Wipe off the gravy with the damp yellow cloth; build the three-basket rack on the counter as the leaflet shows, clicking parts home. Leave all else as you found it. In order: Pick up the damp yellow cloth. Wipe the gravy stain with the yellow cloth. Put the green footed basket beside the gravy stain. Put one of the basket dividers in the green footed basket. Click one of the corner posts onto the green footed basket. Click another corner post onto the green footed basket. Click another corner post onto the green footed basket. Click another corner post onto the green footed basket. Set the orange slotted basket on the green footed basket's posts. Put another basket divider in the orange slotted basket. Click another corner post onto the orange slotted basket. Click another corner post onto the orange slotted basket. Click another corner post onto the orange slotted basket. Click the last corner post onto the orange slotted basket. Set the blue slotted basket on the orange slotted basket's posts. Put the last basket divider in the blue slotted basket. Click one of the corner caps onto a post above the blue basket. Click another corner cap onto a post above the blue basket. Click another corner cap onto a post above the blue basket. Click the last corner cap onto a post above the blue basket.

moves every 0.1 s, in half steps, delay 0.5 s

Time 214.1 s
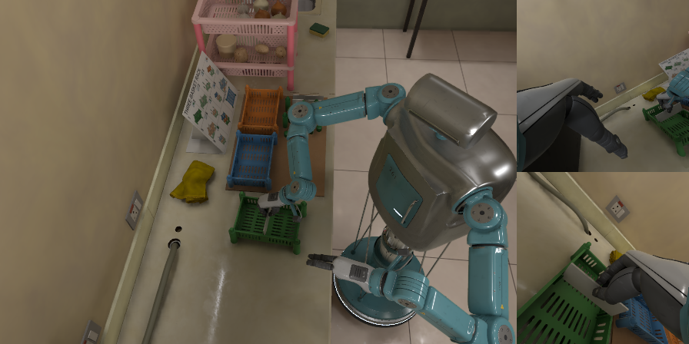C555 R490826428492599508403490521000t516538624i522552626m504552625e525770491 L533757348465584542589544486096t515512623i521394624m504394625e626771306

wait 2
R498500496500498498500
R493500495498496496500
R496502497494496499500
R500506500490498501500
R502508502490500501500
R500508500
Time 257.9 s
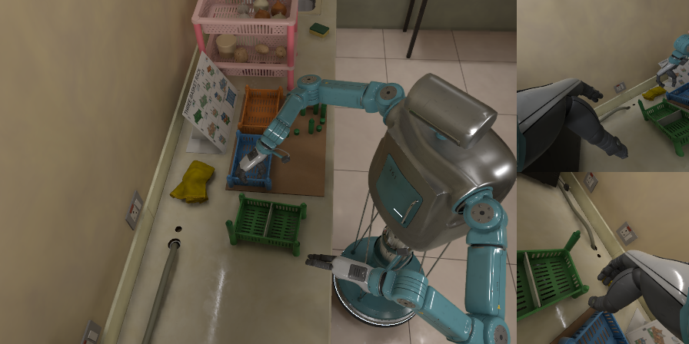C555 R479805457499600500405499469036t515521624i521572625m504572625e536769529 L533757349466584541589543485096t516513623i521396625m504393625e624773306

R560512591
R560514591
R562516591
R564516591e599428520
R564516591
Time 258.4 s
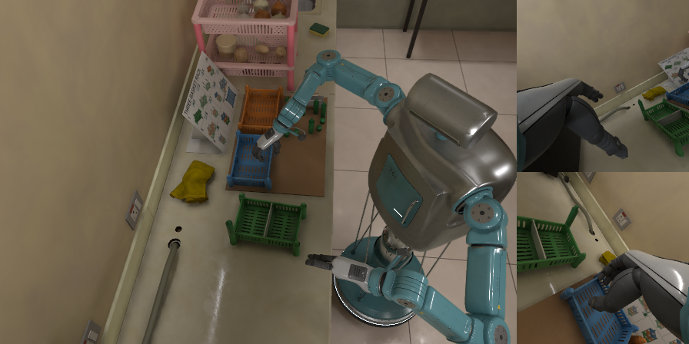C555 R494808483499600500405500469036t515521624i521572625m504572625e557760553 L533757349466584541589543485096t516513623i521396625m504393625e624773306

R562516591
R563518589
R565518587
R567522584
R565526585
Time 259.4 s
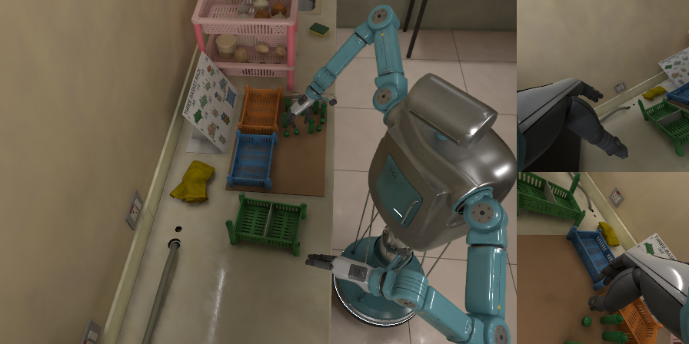C555 R528817530500600500405500469036t515521624i521572625m504572625e602723560 L533757349466584541589543485096t516513623i521396625m504393625e624773306

hold
hold
hold
hold
hold
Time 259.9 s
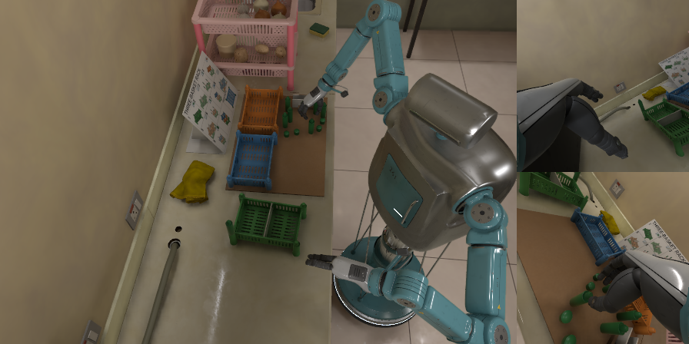C555 R540824547500600500405500469036t515521624i521572625m504572625e597714556 L533757349466584541589543485096t516513623i521396625m504393625e624773306

hold
hold
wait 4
R500520500
R500540500498500500500
R500550500
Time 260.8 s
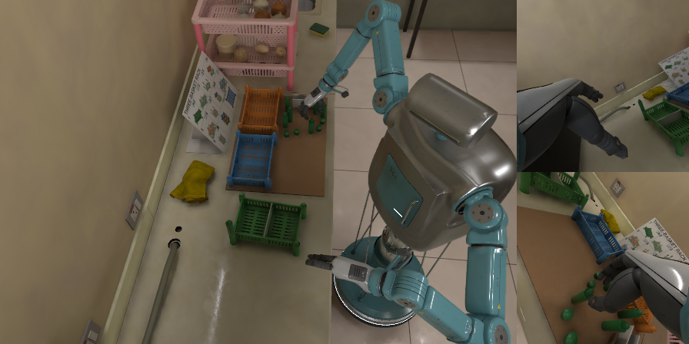C555 R541825547500600501405500469036t515521624i521572625m504572625e597715556 L533757349466584541589543485096t516513623i521396625m504393625e624773306

R500550500t500502500i500497500m500498500
R500542498t500505500i500495500m500495500
R500530498i500495500
R500516500t500504500i500495500m500495500
R500506500t500503500i500495500m500495500
Rt500503500i500495500m500495500
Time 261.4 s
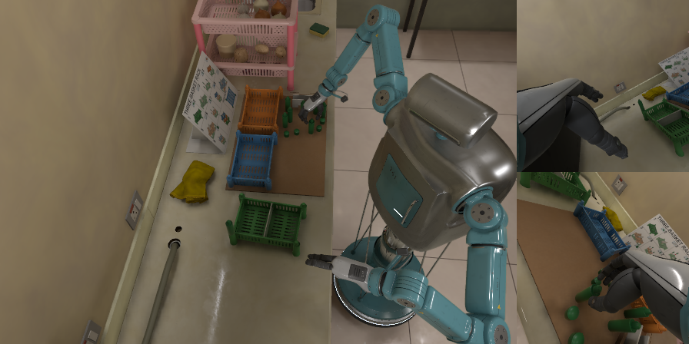C555 R541833547500600499405500469036t515521624i521572625m504572625e599722560 L533757349466584541589543485096t516513623i521396625m504393625e624773306

Rt500504500i500495500m500495500
Rt500499500i500499500m500495500
Rt500501500i500498500m500499500
Rt500509498i500494498m500499499
Rt501517496i499490497m500497498
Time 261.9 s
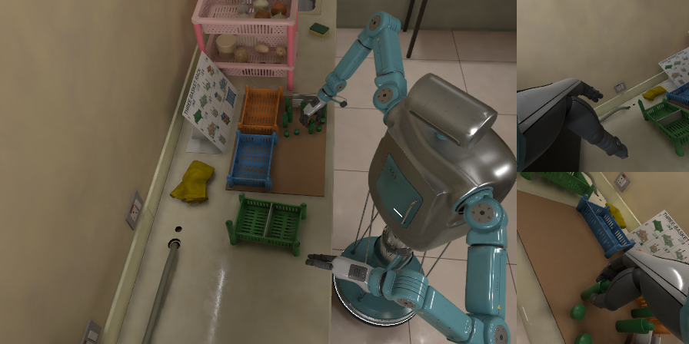C555 R541839547500600500405500469022t515527624i521564625m504565625e602732563 L533757349466584541589543485096t516513623i521396625m504393625e624773306

Rt501515496i499491497
Rt502515496i499490497m500495498
hold
Rt502515496
Ri499489496
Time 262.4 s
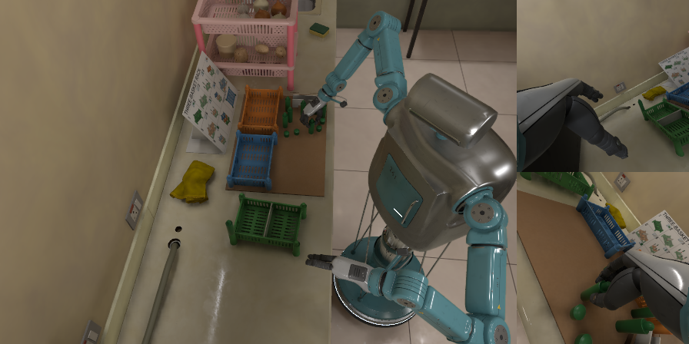C555 R541839547500600500405500469019t515528624i522561625m504562625e603732563 L533757349466584541589543485096t516513623i521396625m504393625e624773306

hold
Rt502516495
R500498500t502517495m500495498
R498484498i500489496
R493464493i500488496
R476452473t502517495m501494498
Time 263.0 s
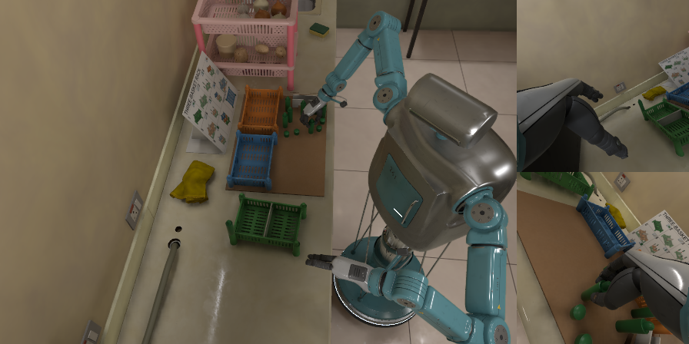C555 R541839547500600500405500469018t515529624i521561626m504562625e603732563 L533757349466584541589543485096t516513623i521396625m504393625e624773306

R457450445t502518495
R443454426
R434462420t502519494
R429470418i499487495
R429476416
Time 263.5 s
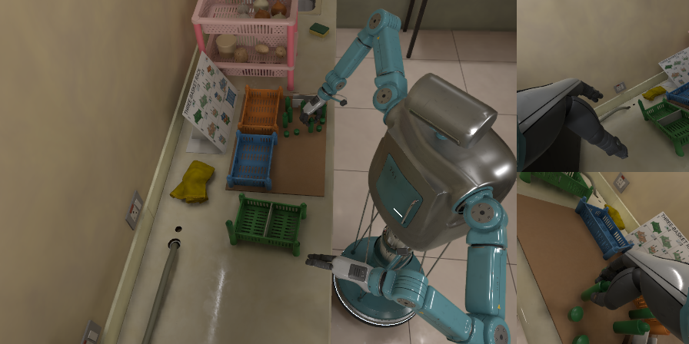C555 R540835546500600500405500469017t515529624i521561625m504561625e602728562 L533757349466584541589543485096t516513623i521396625m504393625e624773306

R429478414m500493497
R429478414
R429480416
R429482416
R431484414
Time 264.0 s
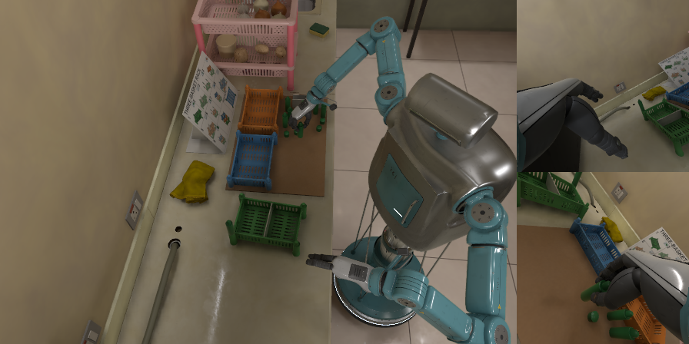C555 R525824528500600500405500469017t515529624i522561625m504561625e604741565 L533757349466584541589543485096t516513623i521396625m504393625e624773306

R431484414
R429484414
R429484414
R429486414
R429486414e413508430
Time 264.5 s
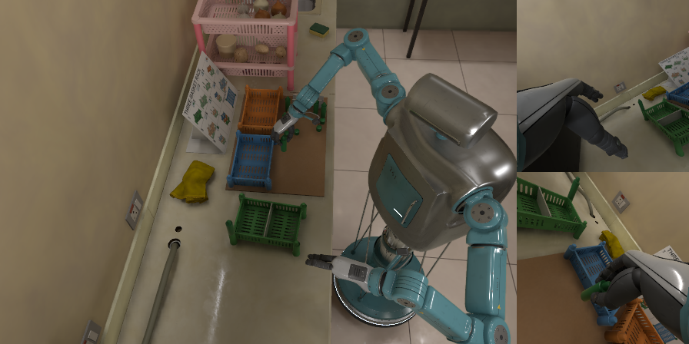C555 R507819505500600500405500469017t515529624i522561625m504561625e579751563 L533757349466584541589543485096t516513623i521396625m504393625e624773306

R431486414t503520494
R431484414
R431488416
R434488421
R448494438
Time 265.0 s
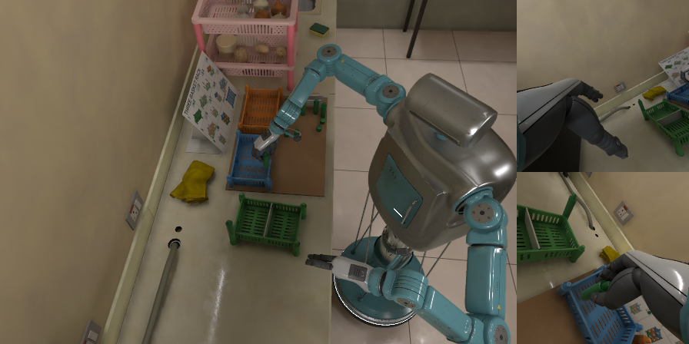C555 R488815482500600500405500469017t515529624i522561625m504561625e553757550 L533757349466584541589543485096t516513623i521396625m504393625e624773306

R464500456
R481504478
hold
R500500500
hold
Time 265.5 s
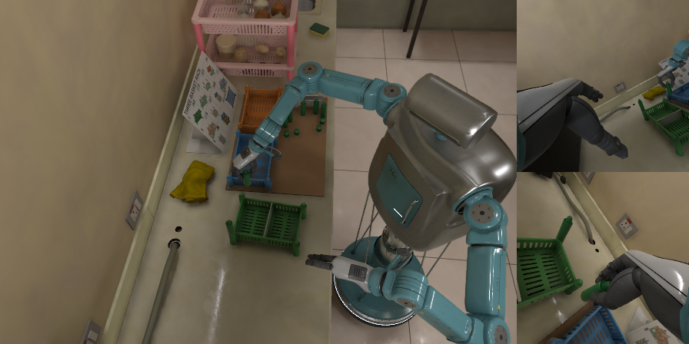C555 R470811460501600500405501469017t515529624i522561625m504561625e534758528 L533757349466584541589543485096t516513623i521396625m504393625e624773306

hold
hold
hold
hold
hold
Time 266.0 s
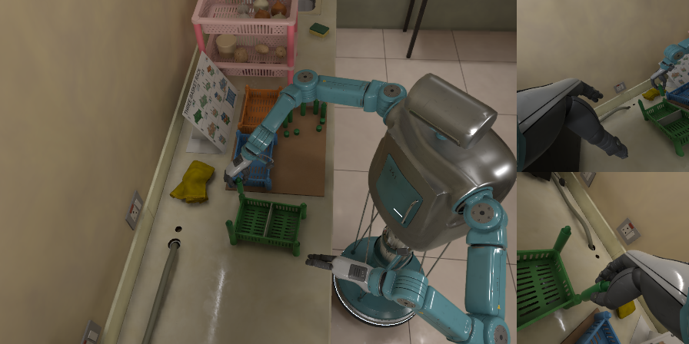C555 R465811454500600500405500469017t515529624i522561625m504561625e530759521 L533757349466584541589543485096t516513623i521396625m504393625e624773306

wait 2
R502508500
R504518498t503526491i498483494m501492497
R504524498t504527490
R502524498i499482493m501491496
R500524500e500504498
R500526500e497504494
R500528500
R502532500
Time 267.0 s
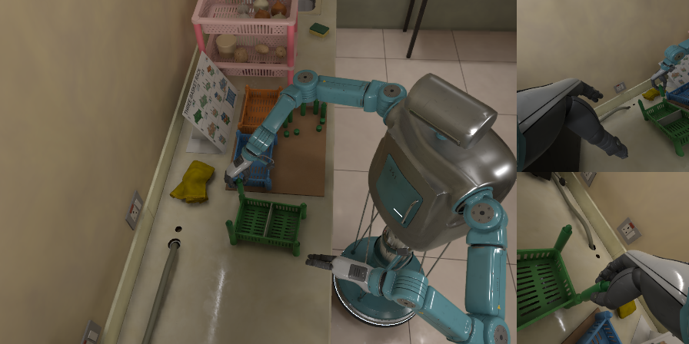C555 R465813454500600500405500469017t515529624i521561625m504561625e530760522 L533757349466584541589543485096t516513623i521396625m504393625e624773306

R502528500
R504534501
R504534501t502526490
hold
hold
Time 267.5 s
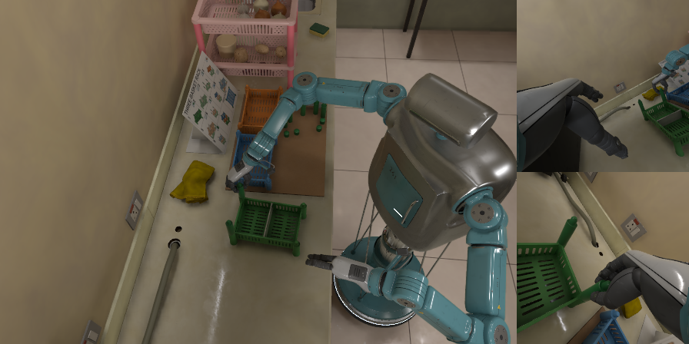C555 R465820453500600500405500469016t516530624i523561625m505561625e530762521 L533757349466584541589543485096t516513623i521396625m504393625e624773306

R502516502t502521493i498486495m500493498
R500504502t501508498i499495498m500497499
R500502500t500499500i500501500m501500500
R500502500t500499500m500501500
Rt500499500i500501500m500502500
Rt500498500i500502500m500502500
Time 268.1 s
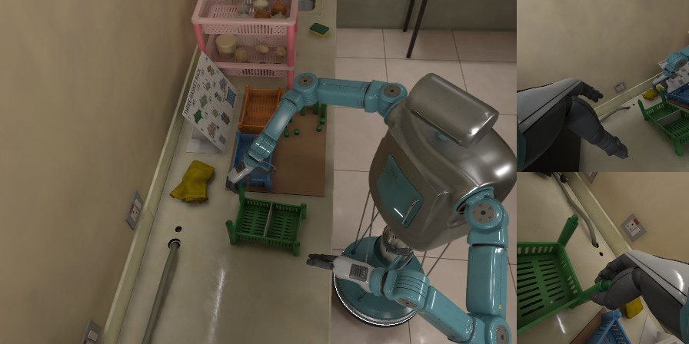C555 R465821453498600499405498469016t515530624i523560625m504561624e531763521 L533757349466584541589543485096t516513623i521396625m504393625e624773306

Rt500496500i500506500m500505500
Rt500493500i499511500m500509500
Rt500495500i499508500
Ri499504500m500504500
hold
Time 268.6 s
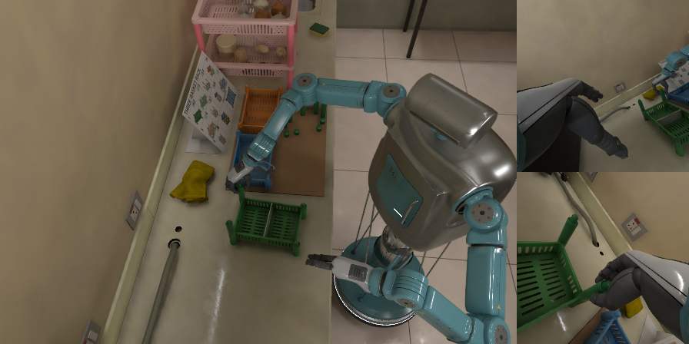C555 R465821453500600500405500469020t515527624i523562625m504563625e530763521 L533757349466584541589543485096t516513623i521396625m504393625e624773306

Ri499500500
hold
hold
hold
hold
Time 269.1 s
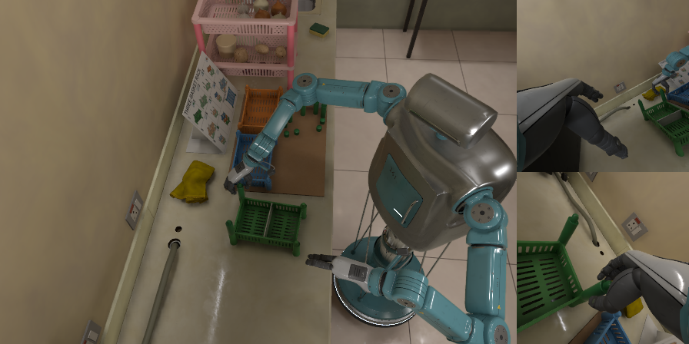C555 R465821453500600500405500469036t515521624i521572625m504572625e530763521 L533757349466584541589543485096t516513623i521396625m504393625e624773306

R500480500
R502458502
R507434511
R515426526
R529440553e527468555
R544468579
R552488592
R554498594
R554504592
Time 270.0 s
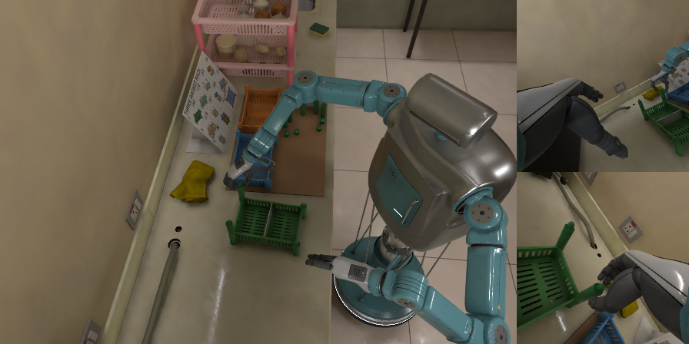C555 R466813454500600500405500469036t515521624i521572625m504572625e531760523 L533757348466584541589543485096t516513623i521396625m504393625e624773306

R554506592
R552506592
R552508594
R554510592
R554512592
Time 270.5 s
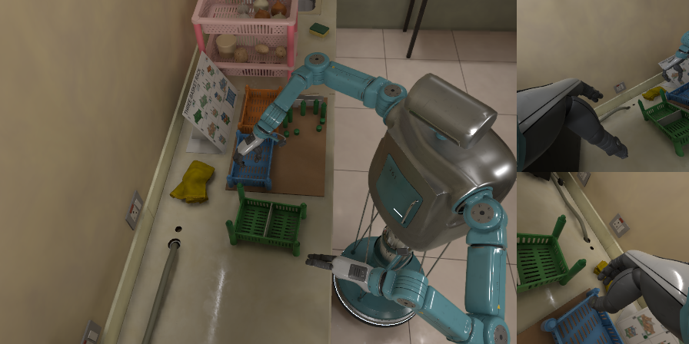C555 R477804474499600499405499469036t515521624i521572625m504572625e543755542 L533757349466584541589543485096t516513623i521396625m504393625e624773306

R552514592
R552514592
R552514592e591490521
R554514592e588492513
R552514592e584490508
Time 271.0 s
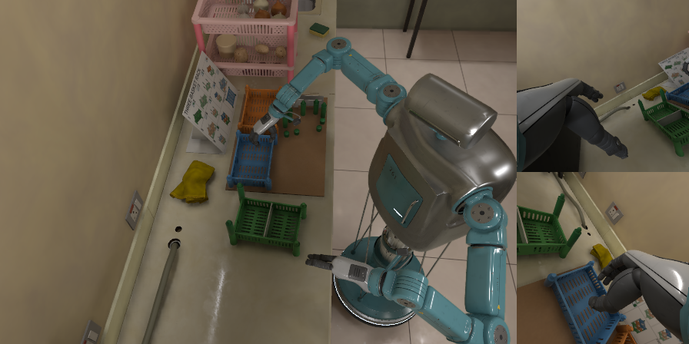C555 R491806499499600499405499469036t515521624i521572625m504572625e566753558 L533757349466584541589543485096t516513623i521396625m504393625e624773306

R552516592e579488502
R552516592e574494499
R552518592
R552518592
R554522592502500498500
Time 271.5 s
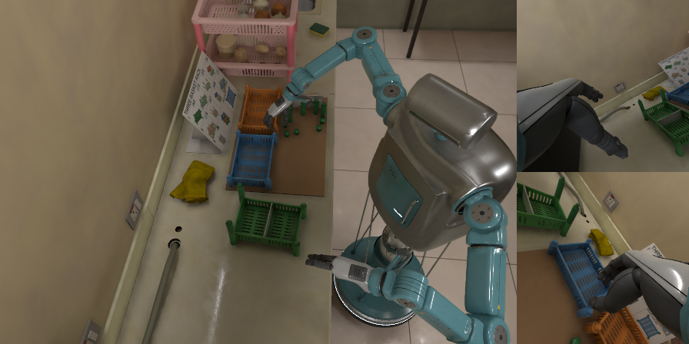C555 R505810523500600499405499469036t515521624i521572625m504572625e591749566 L533757349466584541589543485096t516513623i521396625m504393625e624773306

R551524590
R549526589502500500500e545528490
R549528587
R544532577
R531532555
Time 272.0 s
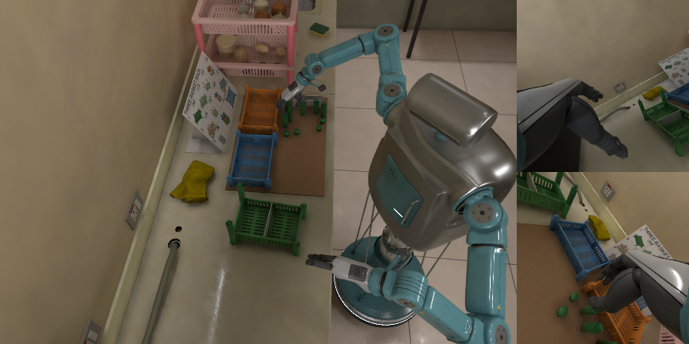C555 R519814548500600499405499469036t515521624i521572625m504572625e610748565 L533757349466584541589543485096t516513623i521396625m504393625e624773306

R518530532
R508518515
hold
hold
hold
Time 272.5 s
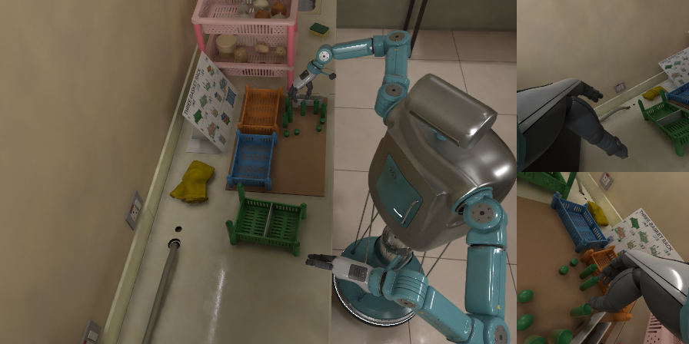C555 R532821571500600500405500470036t515521624i521572625m504572625e620755563 L533757349466584541589543485096t516513623i521396625m504393625e623773306

R500500500
hold
hold
hold
hold
hold
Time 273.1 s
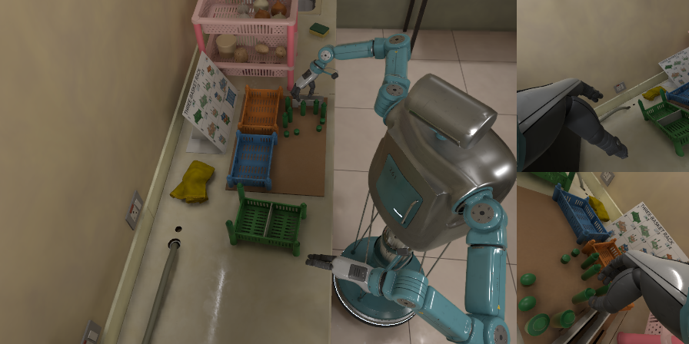C555 R534825575500600500405500470036t515521624i521572625m504572625e621757563 L533757349466584541589543485096t516513623i521396625m504393625e623773306

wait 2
R498518500
R498538502
R498548502
R500548500t500502500i500497500m500498500
R500540498t500504500i500495500m500496500
R500530500i500495500m500496500
R500518500t500504500i500495500m500496500
Rt500503500i500495500m500496500
Rt500503500i500495500m500496500
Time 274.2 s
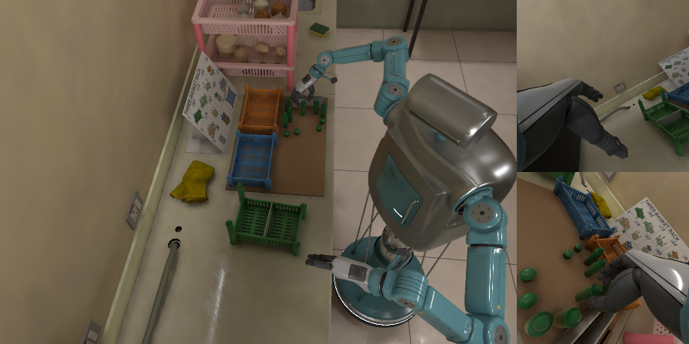C555 R534833576500600500405500470036t515521624i521572625m504572625e619760563 L533757349466584541589543485096t516513623i521396625m504393625e623773306

Rt500503500i500495500m500496500
Rt500504500i500497500m500496500
Rt500499500i500500499m500496500
Rm500496500
Rt500504499i500496499m499500500
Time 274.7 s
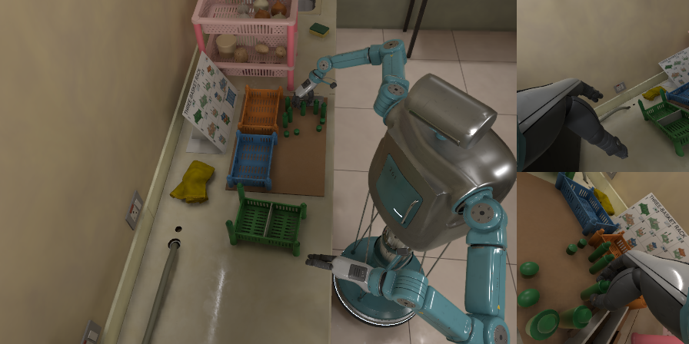C555 R534839575500600500405500470024t515526624i521564625m504566625e618763563 L533757349466584541589543485096t516513623i521396625m504393625e623773306

Rt501513497i500491498m500499499
Rt501514497
Rt501514497i499491498m500497499
Ri499490497m500496498
Rt502513497
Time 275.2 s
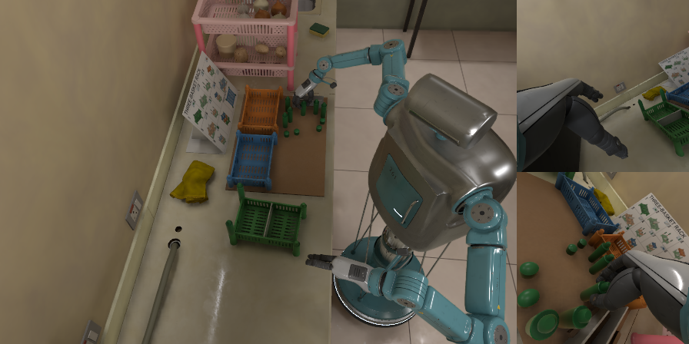C555 R534839575500600500405500470021t515525624i521563625m504561625e618763563 L533757349466584541589543485096t516513623i521396625m504393625e623773306

hold
Rt503514496
Rt503515496i499489497
R500486500
R500464500t502516496i499488496
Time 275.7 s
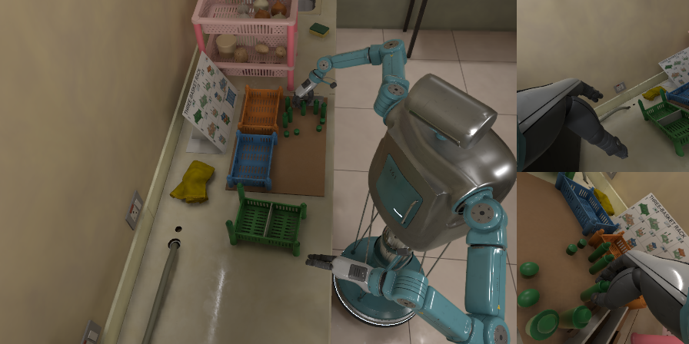C555 R534839575500600500405500470018t514529624i521561626m504562625e618763563 L533757349466584541589543485096t516513623i521396625m504393625e624773306

R497436492
R492412483t502516495
R481406464t503517495
R471414445t503519494i499487495m500495498
R465430426i499486495
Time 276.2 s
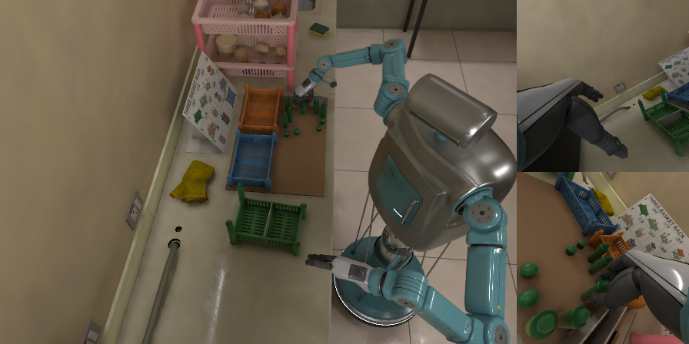C555 R534837576500600500405500470018t515529624i522561626m504561625e618763563 L533757349466584541589543485096t516513623i521396625m504393625e624773306

R459446412
R458460402e468474506
R459470398e461482507
R461476396e455486508
R463480396
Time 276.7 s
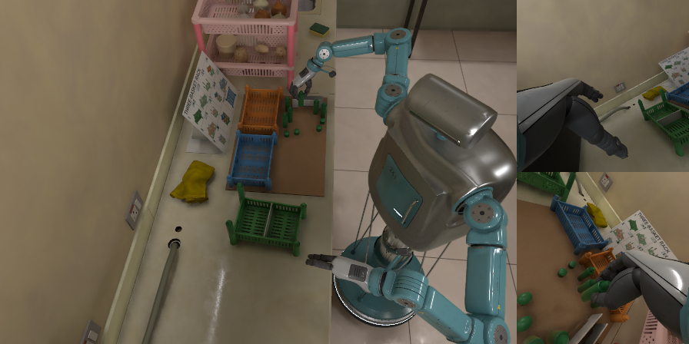C555 R529815566500600501405500470017t514529624i522561626m504561625e620751563 L533757349466584541589543485096t516513623i521396625m504393625e624773306

R465484394498500500500
R469486393
R470488391
R472490391
R476492390
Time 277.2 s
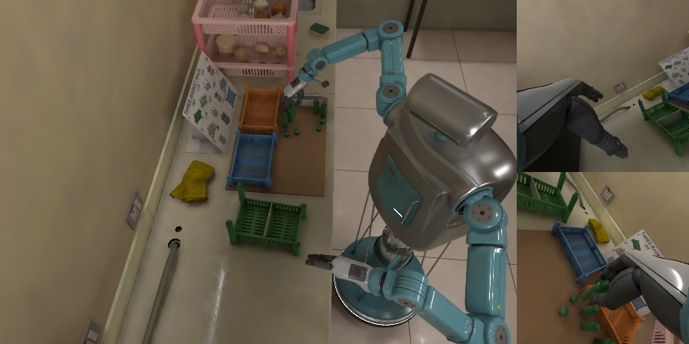C555 R519806540500600501405500469017t514529624i522561626m504561625e611744565 L533757349466584541589543485096t516513623i521396625m504393625e624773306

R480494390
R482496389
R484496389
R488498387
R492498386
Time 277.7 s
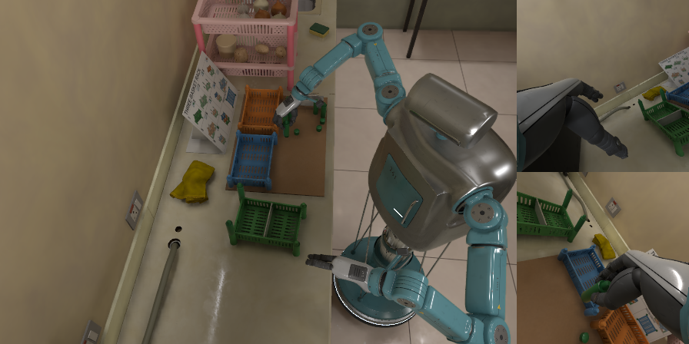C555 R511802511500600500405500469017t514529624i522561626m504561625e592745565 L533757349466584541589543485096t516513623i521396625m504393625e624773306

R494500388t504519494i498485494e394526428
R496500388e402520423
R500502387500498502500e408518411
R504504387e418520405
R506504386e427518396
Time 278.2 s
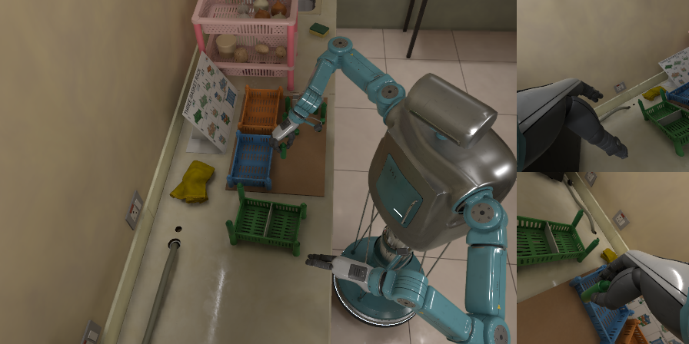C555 R507801482500600500405500469017t514529624i522561626m504561625e564753558 L533757349466584541589543485096t516513623i521396625m504393625e624773306

R510506388m501496499e436514391
R512506388
R514506387
R519510389
R521514391e480510388
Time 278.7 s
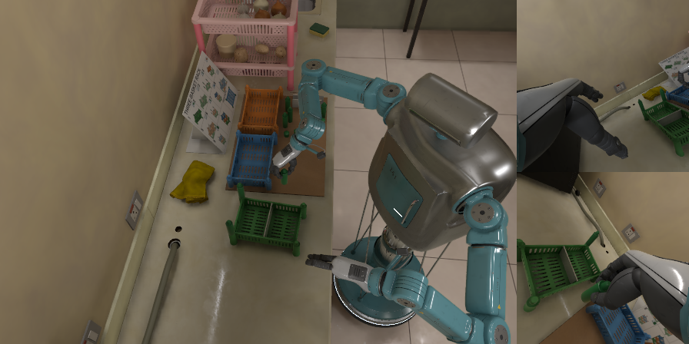C555 R507802452500600500405500469017t515529624i520561625m504561624e539759535 L533757349466584541589543485096t516513623i521396625m504393625e624773306

R521516393498500500500e489506393
R524520398
R520524421
R514526450
R505520477
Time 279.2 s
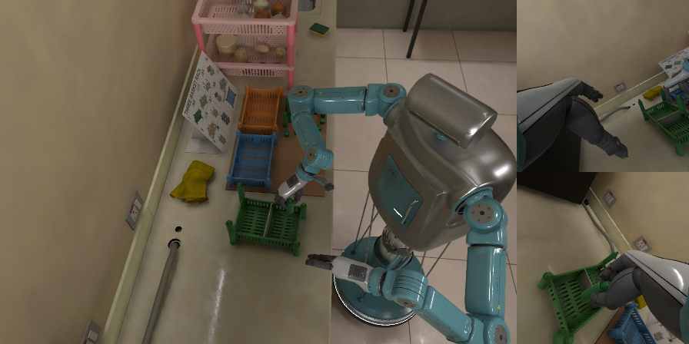C555 R511804422500600501405500469017t515529624i520561625m504561625e525763505 L533757349466584541589543485096t516513623i521396625m504393625e624773306

hold
R500502500
hold
hold
R500500500
